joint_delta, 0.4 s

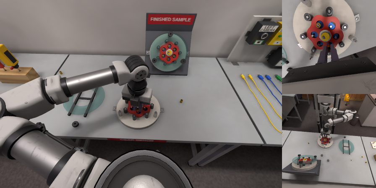R joints -75 98 84 137 80 88 -51, 563 33 68, 0 0 -100, -20 -98 0, 12. Torso joints 622. Base. Head 3 50. Camera 247 4 549, 64 3 -77, 5 -100 0

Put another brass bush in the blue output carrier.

R501494518503518492498488 B500500500
